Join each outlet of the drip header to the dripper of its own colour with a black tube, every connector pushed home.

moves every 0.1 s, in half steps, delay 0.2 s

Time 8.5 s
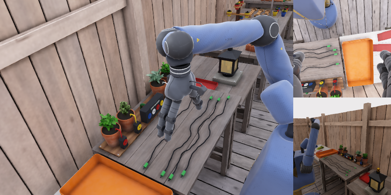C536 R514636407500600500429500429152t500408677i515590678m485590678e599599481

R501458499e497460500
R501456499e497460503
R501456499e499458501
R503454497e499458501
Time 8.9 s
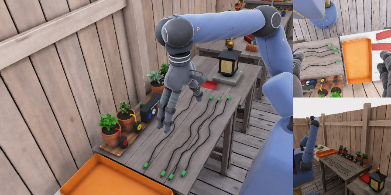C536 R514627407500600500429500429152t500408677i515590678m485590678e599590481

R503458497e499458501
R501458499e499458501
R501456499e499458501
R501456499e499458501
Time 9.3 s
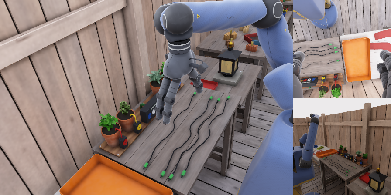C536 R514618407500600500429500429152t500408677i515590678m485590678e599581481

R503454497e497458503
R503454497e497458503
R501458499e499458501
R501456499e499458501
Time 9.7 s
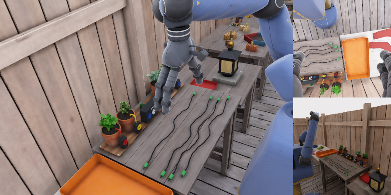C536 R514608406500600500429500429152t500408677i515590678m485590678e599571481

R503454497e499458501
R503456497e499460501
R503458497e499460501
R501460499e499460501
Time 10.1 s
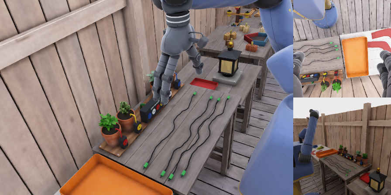C536 R514599406500600500429500429152t500408677i515590678m485590678e599562481

R501462499e500458500
R503468497e501456496
R503474497e500466497
R501482499e499482501
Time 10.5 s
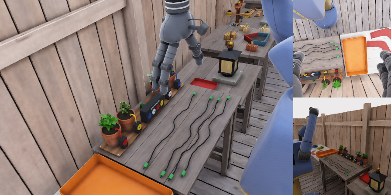C536 R514591407500600500429500429152t500408677i515590678m485590678e600553480

R503488500e496494504
Re497498503
hold
hold
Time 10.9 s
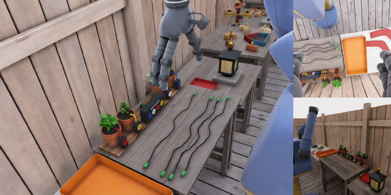C536 R514588407500600500429500429152t500408677i515590678m485590678e600548480

hold
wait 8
R500500503499506499500t500501500i500499500m500499500
R496504510497514497500t500510500i500490500m500490500
R490508523496524496500t500512500i500488500m500488500
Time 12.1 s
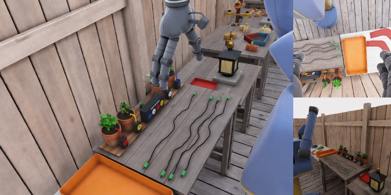C536 R514588407500600500429500429152t500408677i515590678m485590678e600548480

R485514535494534495500t500511499i500489499m500489499
R478522548493544490500t500508499i500490499m500490499
R476526556491550489500t500507500i500489500m500489500e506500532
R470532565492550488500t500506500i500488500m500488500e504502537
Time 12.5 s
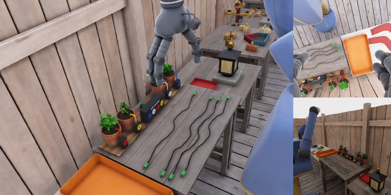C536 R511591413504600495416501446134t500421677i515577678m485577678e600548485

R469538569492552485500t500506500i500488500m500488500e499506540
R468546568494552483500t500507500i500488500m500488500
R467548565495550485500t500508500i500488500m500488500
R470552559498550485500t500508500i500488500m500488500
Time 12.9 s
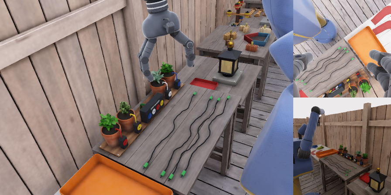C536 R505598425511599487403508477115t500428677i515565678m485565678e600549491

R471556558501550484500t500509500i500488499m500488499
R473558554504550487500t500509500i500488494m500488494
R474562549507550490500t500510500i500488488m500488488
R476566543509550490500t500510500i500487484m500487484
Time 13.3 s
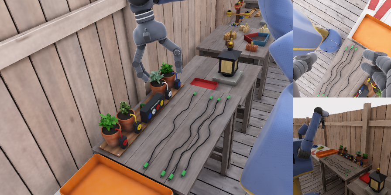C536 R498610439517596480403520514091t500437677i515551678m485551678e598551498

R476568541511548491500t500510499i500489488m500489488
R478572539512548492500t500512492i500489493m500489493
R477572536514550494500t500512487i500497498m500497498
R480574531514550497500t500512483i500495499m500495499e508490444
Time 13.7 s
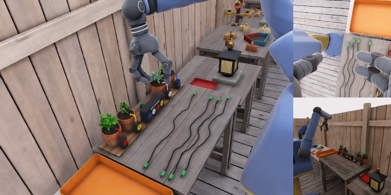C536 R492626451518596478420527553060t500451676i515533661m485533661e599550491

R483576528515550498500t500511489e511490453
R484578526517550499500t500509494e507494463
R485580525517550499500t500507499e500498473
R485580522516550501500t500501502i500495498m500495498e495502482
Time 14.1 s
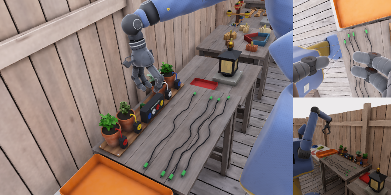C536 R487641457515597481443525578041t500465660i515528660m485528660e600548485

R487582518517550502500t500494502i500499500m500499500e488504495
R488584513517550502500t500502499e483510509
R489584512516552504500t500503498i500502501m500502501e474514525
R489586512514552505500e466522540
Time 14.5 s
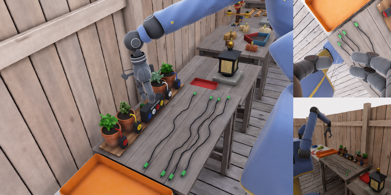C536 R484659463511598486476516596033t500469660i515525659m485525659e598549483

R488582510514552505500e460530553
R489584509513552504500e449540567
R490586507510550504500e444548573
R490586507510550504500e445550560
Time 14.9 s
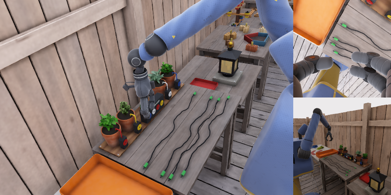C536 R481677467505600493515506599032t500471658i515526660m485526660e592554492

R490584505507552504500e448546539
R490584505507552504500e450546530
R492586506506552503500e448550531
R490586507503552503500e448554533
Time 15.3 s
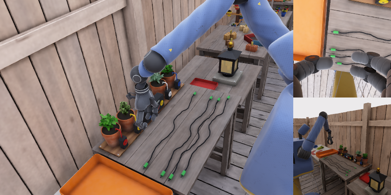C536 R478696470502600498551501586032t500472658i515526660m485526660e580563504

R489588509501552501500
R490588507501552501500
R490584505501550501500
R492582503501550501500
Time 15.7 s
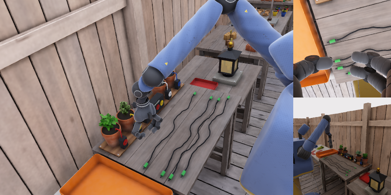C536 R476715472500600500580500560032t500472658i515526660m485526660e570575511

R492578503501552501500
R493574502501552501500e459564527
R494570500500552500500e461562524
R496562499500550500500
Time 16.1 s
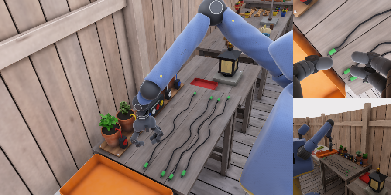C536 R473733473500600500597500526032t500472658i515526660m485526660e559588519

R496556499501550501500
R497550497501546501500
R498544496501540501500
R498534496501532501500
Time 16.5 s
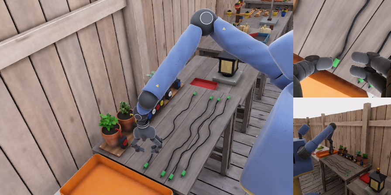C536 R472747474500600500599500488032t500472658i515526660m485526660e552601524

R498530496500526500500
R500522494500520500500
R501518496500514500500e491532516
R500512497501508501500e492534520
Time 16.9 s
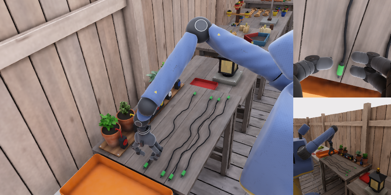C536 R471756473500600500593500463032t500472658i515526660m485526660e548610527

R501506499e495530523
R501502499500500500500e495518512
R501498499
hold
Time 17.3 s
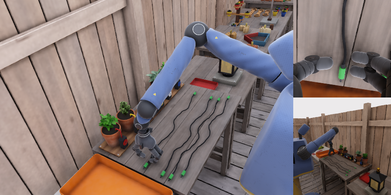C536 R471759473500600500590500456032t500472658i515526660m485526660e546616531

hold
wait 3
R501496496
hold
hold
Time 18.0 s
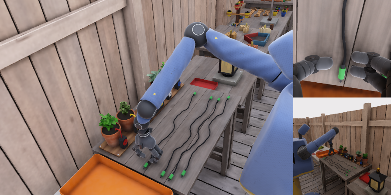C536 R471759473500600500590500456032t500472658i515526660m485526660e546616531

hold
R497504489t500502500i500499500m500499500
R492512479500498500500t500507498i500495498m500495498
R490516475500496500500t500503499i500498499m500498499
R491516478t500508497i500493498m500493498
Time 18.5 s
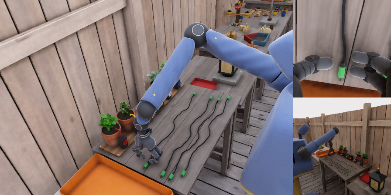C536 R471760471500600500590500457031t500472658i515526660m485526660e546617530

R494516483t500500501i500499500m500499500
R497514489t500504499i500496499m500496499
R498508493t500496503i500503502m500503502
Rt500496502
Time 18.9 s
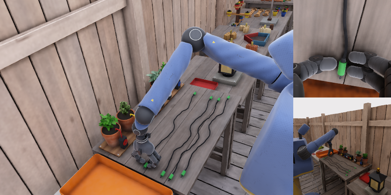C536 R468764467500600500591500458020t500478657i515521658m485521658e542621526

hold
Ri500503501m500503501
Rt500504501i500497501m500497501
Rt500505500i500495500m500496500
Rt500505500m500495500
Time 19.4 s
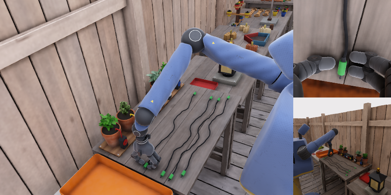C536 R468765466500600500591500458025t500476658i515523660m485523660e542621526

Rt500504500i500495500m500495500
Ri500495500m500495500
Ri500495500m500495500
Rt500503500i500495500m500495500
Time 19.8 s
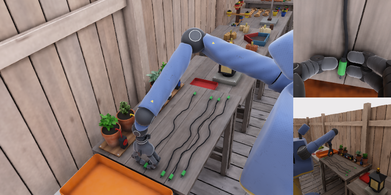C536 R468765466500600500591500458015t500481658i515518660m485519660e542621526

Rt500498500i500495500m500495500
Ri500495500m500501500
Ri500495500
Ri500495500
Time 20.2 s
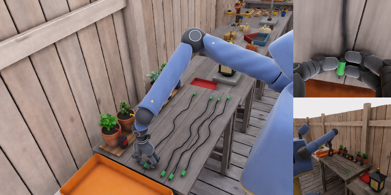C536 R468765466500600500591500458010t500482659i515514660m485514660e542621526

Ri500495500
Ri500495500
Ri500495500
Rt500501500i500495500
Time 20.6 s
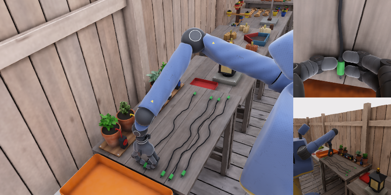C536 R468765466500600500591500458011t500480658i515510660m485516660e542621526

Rt500506498i500496498m500497499
Rt500517492i500489493m500488494
Rt500525484i500481487m500480489
Rt500527482i500478485m500478487
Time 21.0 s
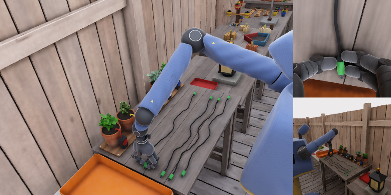C536 R468764466500600500591500458010t500479659i515507661m485516660e542621526

R500496500
R500490500i500477485
R503486500500504500500t500526482m500478487
R503482500500512500500
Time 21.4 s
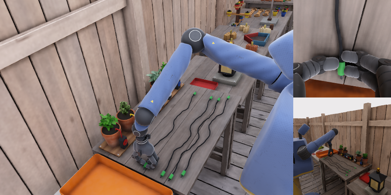C536 R468765467500600500591500458005t500483658i515507660m485514659e542621526

R501478499501522501500
R501476499501530501500
R501474499500534500500
R500472503500536500500e506502514
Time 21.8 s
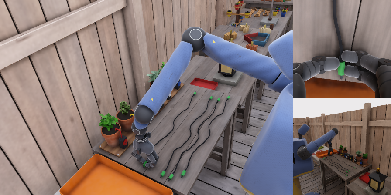C536 R468761467500600500585500448004t500484658i515508660m485514660e543620528

R499472504500536500500e505498507
R497468506500536500500
R496466510500536500500
R494468519500538500500
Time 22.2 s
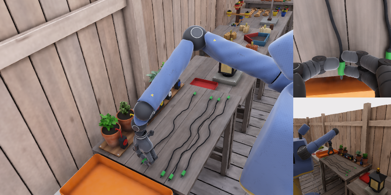C536 R468756467500600500571500429004t500484658i515508660m485514660e544619530

R490474523500536500500
R486480530501536499500
R483488533501536499500
R482496538500538500500
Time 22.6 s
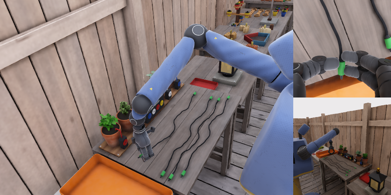C536 R466750471499600500549500413004t500484658i515508660m485514660e546619534

R480500536500536500500
R477502534500536500500e496520510
R478504526501536501500
R480506522501536501500
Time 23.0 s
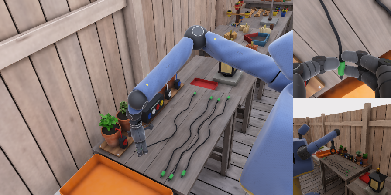C536 R462749479500600500523500403004t500484658i515508660m485514660e547623538

R481506521501538501500
R481506521501538501500t500525483i500477485
R482506516500536500500t500522485i500479487m500481489
R482506514500536500500t500521487i500481489m500482491
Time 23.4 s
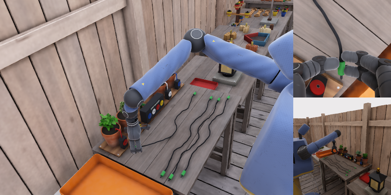C536 R457750485500600500495500400004t500484658i515507660m485514660e546627539

R485506511500536500500t500520488i500482489m500483491
R488506508501536501500e491520498
R490504507501536501500
R493502505500532500500
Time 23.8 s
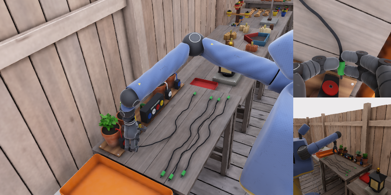C536 R453752488500600500469500405005t500483659i515507661m485514660e544633540

R494502503500524500500
R493500502500516500500
R497498500
hold
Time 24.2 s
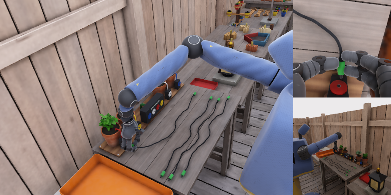C536 R451753490500600500448500415005t500483659i515507661m485514660e543636541

hold
R501498499
R500498500501502499500
R497492500498510496500
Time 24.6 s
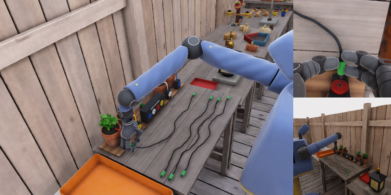C536 R451753490500600500445500417005t500483659i515507661m485514660e543637541

R493488502497516494500e494494483
R490490505497512497500e493486480
R489494506e493486480
R490498507500502500500e494496486
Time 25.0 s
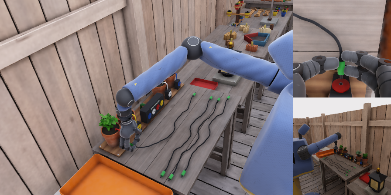C536 R450752490502600499440500420005t500483659i515507661m485514660e542636539

R489496506
R492498506
R494498503
Rt500523485i500479487m500481489
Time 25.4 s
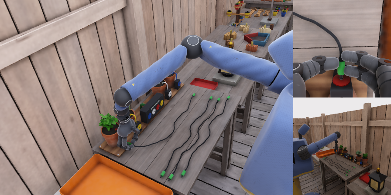C536 R447752492503600498438500422005t500483659i515507661m485514660e542634536

R497496503t500525482i500477485m500479487
Rt500527480i500476483m500477485
hold
Rm500477486
